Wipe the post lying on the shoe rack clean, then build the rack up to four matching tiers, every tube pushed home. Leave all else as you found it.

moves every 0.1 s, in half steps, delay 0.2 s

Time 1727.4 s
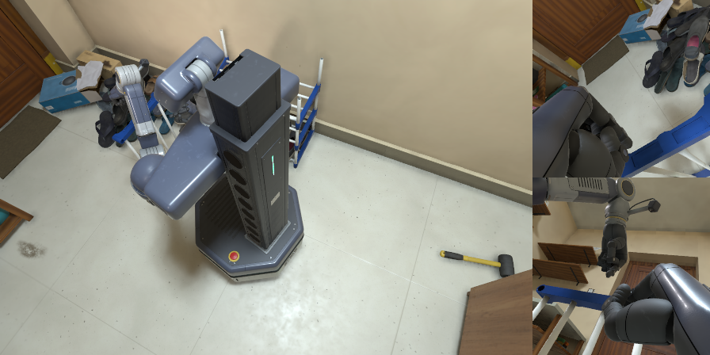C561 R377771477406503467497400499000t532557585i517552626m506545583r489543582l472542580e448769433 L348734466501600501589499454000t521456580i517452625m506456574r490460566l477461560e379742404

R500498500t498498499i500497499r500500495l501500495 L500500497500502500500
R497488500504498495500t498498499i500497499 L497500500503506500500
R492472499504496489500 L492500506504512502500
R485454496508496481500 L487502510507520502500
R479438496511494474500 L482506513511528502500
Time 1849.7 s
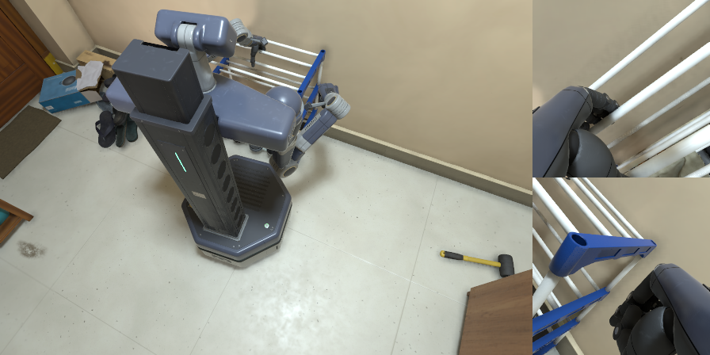C561 R543754479497594534493466594000t522544581i518547624m506543575r490540566l477538560e501765409 L475746539499600499456499410080t515501624i521404626m504408625r488405623l472406607e394728501

Lr500504500
hold
L498506497500500500500t499473500l500499500
Lr500505500
hold
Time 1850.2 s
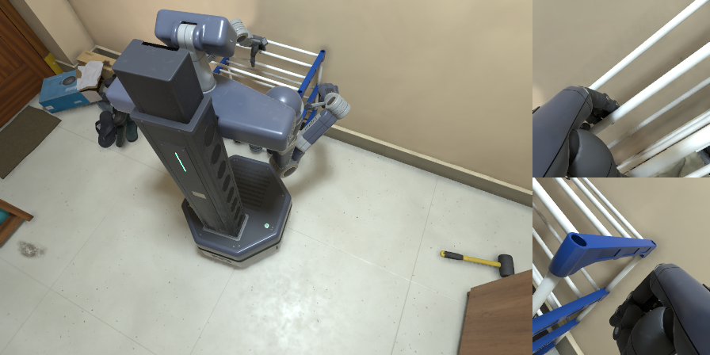C561 R543754479497594534493466594000t522544581i518547624m506543575r490540566l477538560e501765409 L475746539499600499456499410080t515501624i521404626m504408625r488406622l473407608e394728501

L499504498l499501500
hold
hold
Ll500499500
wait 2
Ll499500500
Ll499501500
hold
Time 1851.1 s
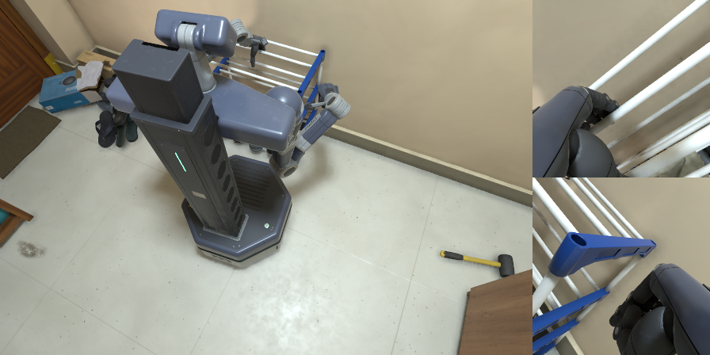C561 R543754479497594534493466594000t522544581i518547624m506543575r490540566l477538560e501765409 L475746539500600499456499410080t515501624i521404626m504408625r488406622l472406608e394728501

Ll499500500
Ll499499500
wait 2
Ll500502501
Ll500502501
hold
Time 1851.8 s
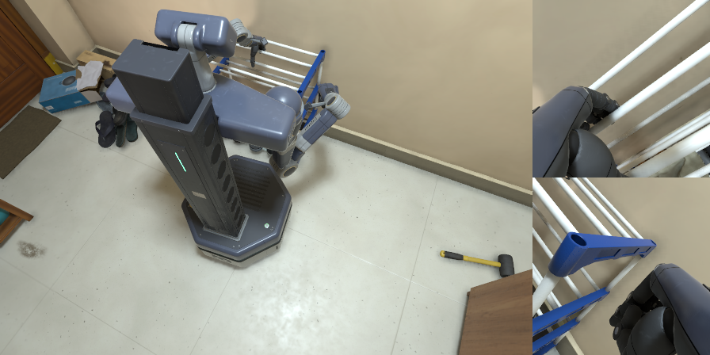C561 R543754479497594534493466594000t522544581i518547624m506543575r490540566l477538560e501765409 L475746539500600499456499410080t515501624i521404626m504408625r488406622l472406608e394728501

Ll500501500
hold
Lt500473500
Ll499499500
Ll499498499
hold
Ll499500500
hold
Ll499499500
Ll500499500
Ll500501500
hold
Ll499500500
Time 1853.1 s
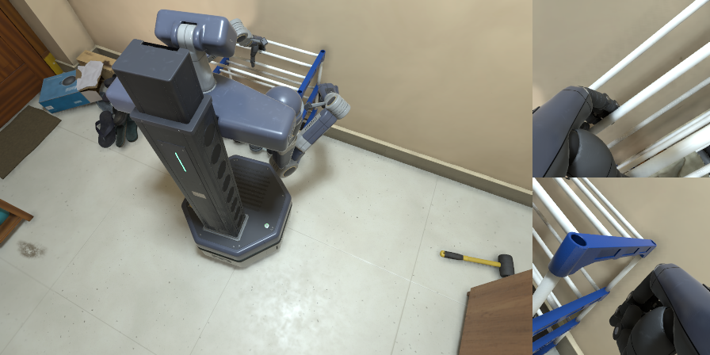C561 R543754479497594534493466594000t522544581i518547624m506543575r490540566l477538560e501765409 L475746539500600499456499410080t515501624i521404626m504408625r488406622l472406607e394728501

Ll499498499
hold
hold
hold
Lr501505501
hold
hold
Lr500504500
hold
hold
hold
Lr500505501
hold
hold
Lr501504500
Lr501503500
hold
Lr500504500
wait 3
Lr500505501
hold
hold
Li500513501r500503500
hold
Lt500472500
Lr501504500
Ll499499500
Lm500506500r500505501
Ll499500500
hold
Li500513502r500504500
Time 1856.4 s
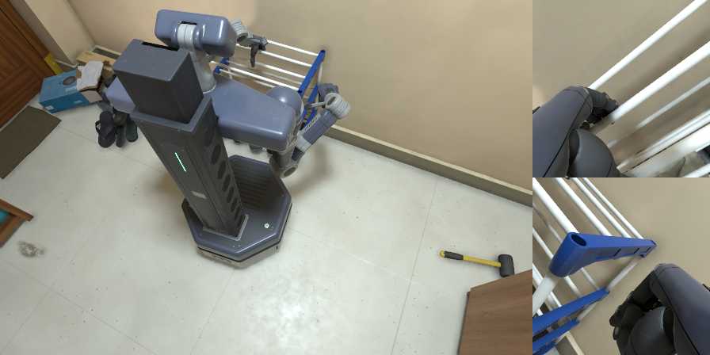C561 R543754479497594534493466594000t522544581i518547624m506543575r490540566l477538560e501765409 L475746539499600499456499410079t515500624i521404626m504408625r488405623l472406607e394728501

hold
Lt499473500
Ll500501500
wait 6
Ll501501501
hold
hold
Ll500501500
hold
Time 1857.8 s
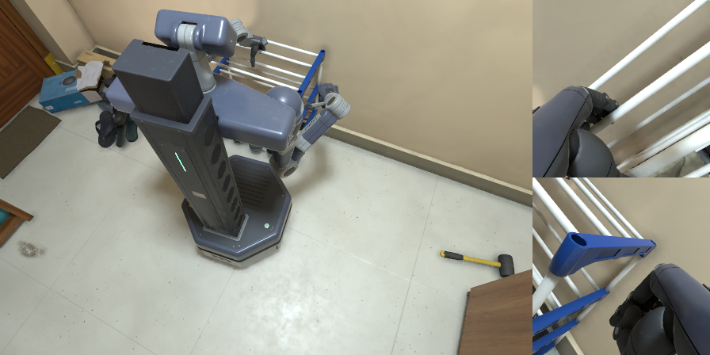C561 R543754479497594534493466594000t522544581i518547624m506543575r490540566l477538560e501765409 L475746539500600499456499410080t515500624i521403626m504408625r488405622l472406607e394728501

hold
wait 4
Ll500501501
hold
hold
Ll500501500
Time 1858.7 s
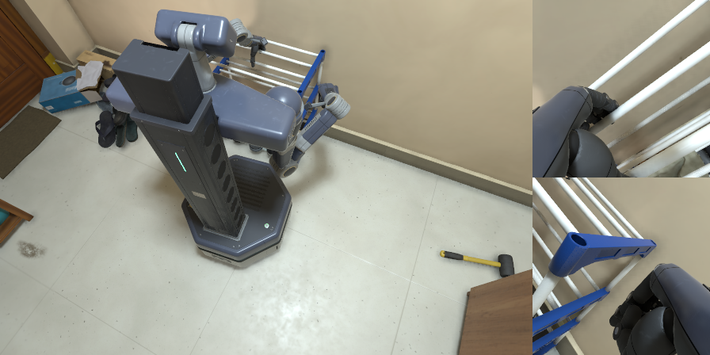C561 R543754479497594534493466594000t522544581i518547624m506543575r490540566l477538560e501765409 L475746539500600499456499410080t515500624i521403626m504408625r488405622l472405607e394728501

Ll500502501
hold
Lr501505500l499500500
Ll500501500
hold
Ll499500500
Ll499499500
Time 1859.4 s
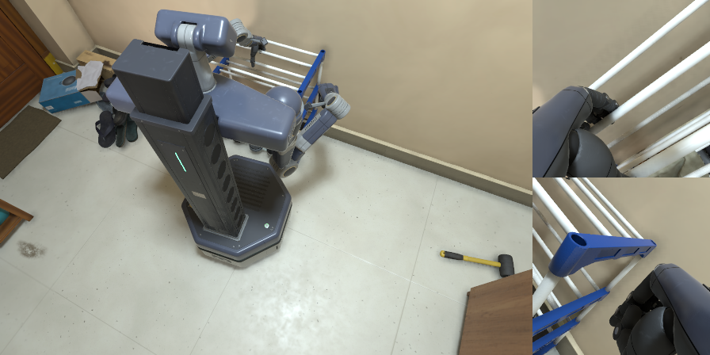C561 R543754479497594534493466594000t522544581i518547624m506543575r490540566l477538560e501765409 L475746539500600499456499410080t515500624i521404626m504408625r488405622l472407608e394728501

hold
Lr500505501
Lt500473500l500502501
Ll500502501
Lr500504500
L502506499
hold
L502506496r500505500
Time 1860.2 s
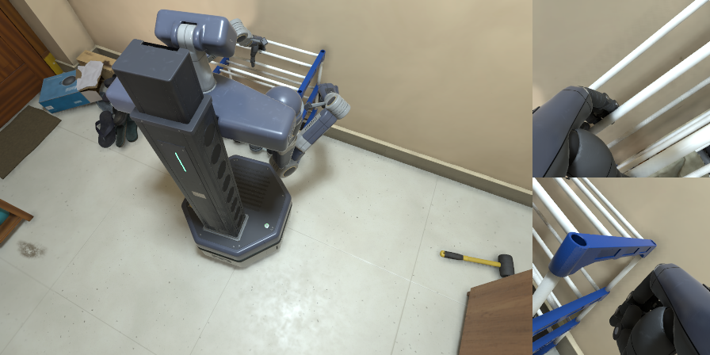C561 R543754479497594534493466594000t522544581i518547624m506543575r490540566l477538560e501765409 L475746539500600499456499410080t515500624i521404626m504408625r488405622l472406608e394728501

L502508496
L502510496
L502510496
L500510497
L499510498
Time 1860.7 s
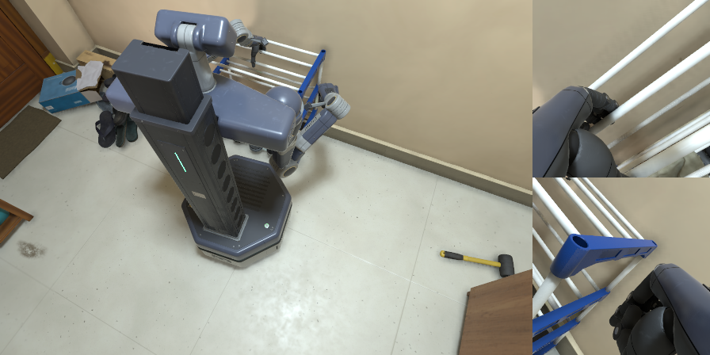C561 R543754479497594534493466594000t522544581i518547624m506543575r490540566l477538560e501765409 L475746539500600499456499410080t515500624i520404626m504408625r487405622l472406608e394728501

L496510501
L493510500
L493510498
L493510498
L494510499r501505501
L496510501
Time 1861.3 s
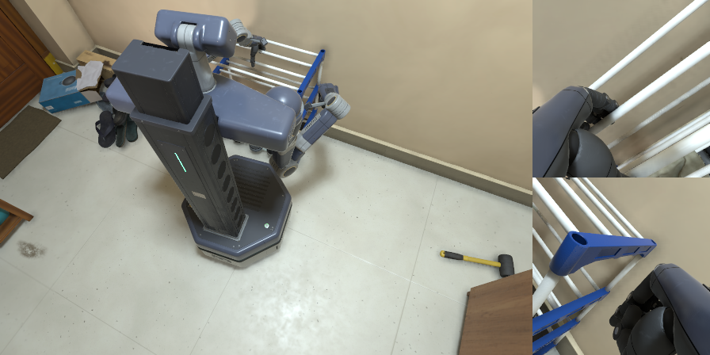C561 R543754479497594534493466594000t522544581i518547624m506543575r490540566l477538560e501765409 L475746539500600499456499410080t515500624i520404626m504408625r487405622l472406608e394729500

L498510501
L500510497r500504500
hold
L500510497
L500510497r500505501
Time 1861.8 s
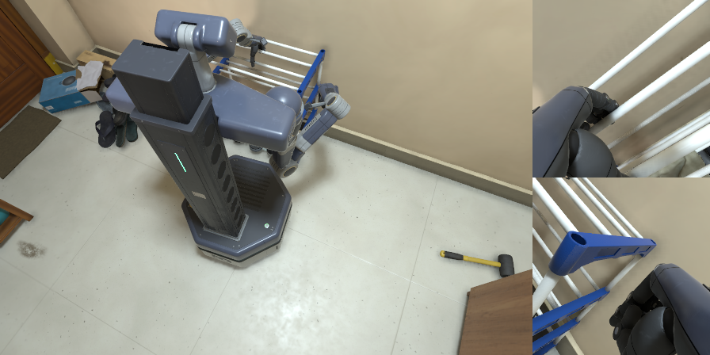C561 R543754479497594534493466594000t522544581i518547624m506543575r490540566l477538560e501765409 L475746539500600499456499410080t515500624i521404626m504408625r488405622l472406608e394729500

hold
hold
Lr500504500
Lt499473500
hold
hold
Lr500505501
hold
hold
Lr501504500
hold
hold
hold
hold
hold
Lt500473500r500505500
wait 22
Ll501501501
hold
hold
hold
Ll499500500
hold
hold
hold
hold
Lr500505501
hold
hold
Lr500504500
hold
hold
Lr500505501
hold
hold
Lr500504500
Lr500503500
hold
Lr500504500
hold
hold
Lr500505501
hold
hold
Lr500504500
hold
hold
hold
hold
hold
hold
hold
hold
hold
hold
hold
hold
hold
hold
hold
hold
hold
hold
hold
Lr501505500
Li500514502
hold
hold
hold
hold
hold
Lr500505501
hold
hold
Lr500504500
hold
hold
hold
hold
Lr500505501
hold
hold
Lr500504500
Lr500503500l499500500
hold
Lr500504500
hold
hold
Lr501505500
hold
hold
hold
Lr500505501
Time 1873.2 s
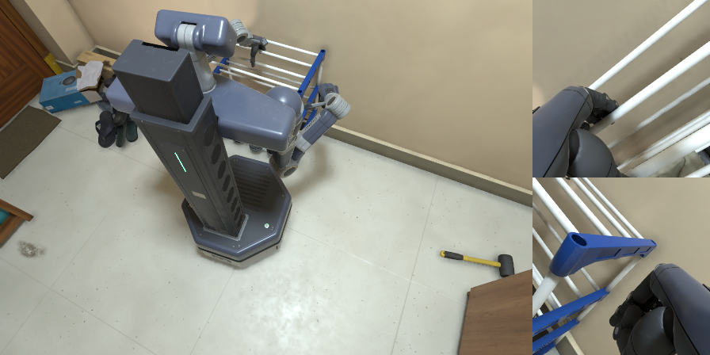C561 R543754479497594534493466594000t522544581i518547624m506543575r490540566l477538560e501765409 L475746539500600499456499410080t515500624i520404626m504408625r487405623l472406608e394729500

hold
hold
Lr500504500
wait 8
Lr500505501
hold
hold
Lr500504500
Lr500503500
hold
Lr500504500
hold
hold
Lr500505500
hold
hold
hold
Ll500501500
hold
Lr501505501l500499500
hold
hold
Lr500504500l499500500
Ll499501500
hold
Ll499500500
Ll500499500
hold
hold
hold
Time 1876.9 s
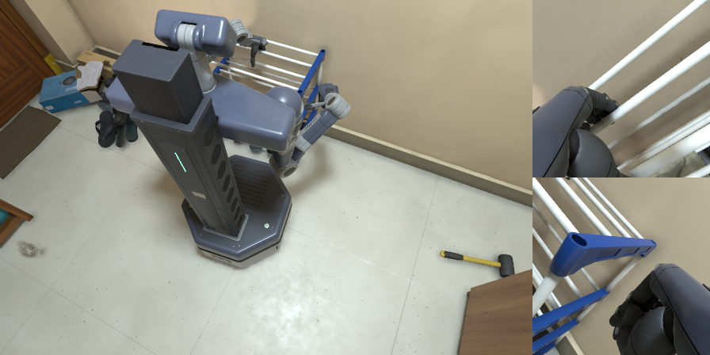C561 R543754479497594534493466594000t522544581i518547624m506543575r490540566l477538560e501765409 L475746539500600499456499410080t515500624i520404626m504408625r488405622l472406608e394729500

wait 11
Ll499501500
hold
hold
hold
Ll500501501
hold
hold
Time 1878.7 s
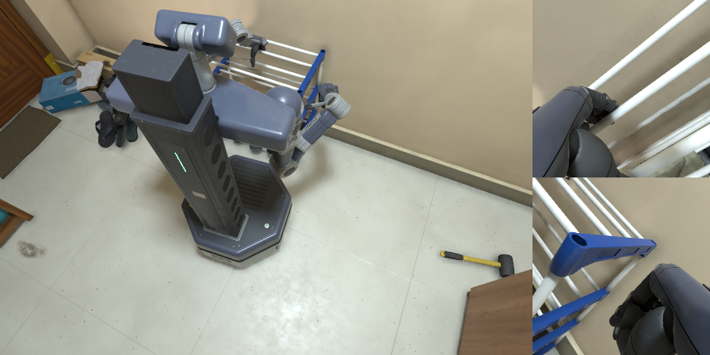C561 R543754479497594534493466594000t522544581i518547624m506543575r490540566l477538560e501765409 L475746539500600499456499410080t515500624i520404626m504408625r488405622l471406607e394729500

Ll501501500
Ll501502501
hold
Ll499500500
Ll500501501
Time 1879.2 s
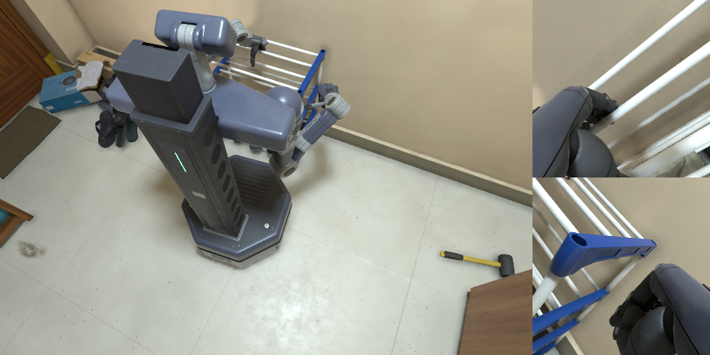C561 R543754479497594534493466594000t522544581i518547624m506543575r490540566l477538560e501765409 L475746539500600499456499410080t515500624i520404626m504408625r488405622l472406608e394729500

Ll500501500
Ll500501500
hold
Ll500499500
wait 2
Ll500501501
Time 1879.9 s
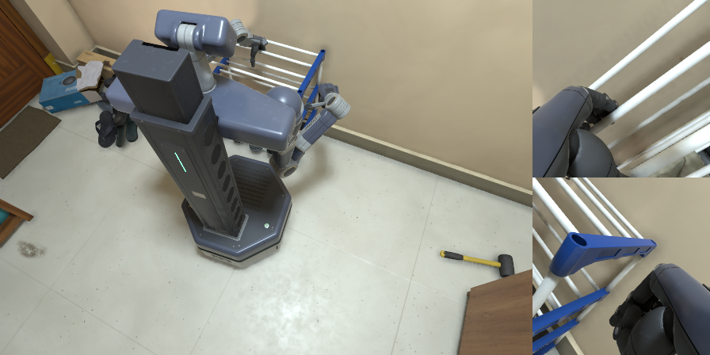C561 R543754479497594534493466594000t522544581i518547624m506543575r490540566l477538560e501765409 L475746539500600499456499410080t515500624i520404626m504408625r488405622l472406608e394729500

Ll500502501
Ll500501501
Ll500501500
Ll500502501
Lr500505501l499500500
Ll500499500
Ll500501500
Lr500503500
Ll499500500
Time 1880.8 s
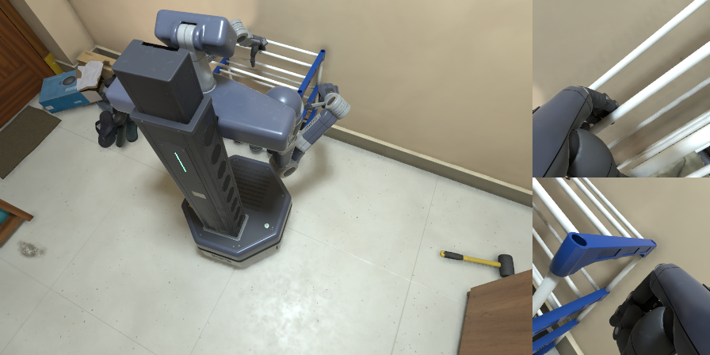C561 R543754479497594534493466594000t522544581i518547624m506543575r490540566l477538560e501765409 L475746539500600499456499410080t515500624i520404626m504408625r487405622l472406608e394729500

Ll500501500
Lr500504500
hold
hold
Lt499473500r500505500
Ll500501501
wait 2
Ll500501500
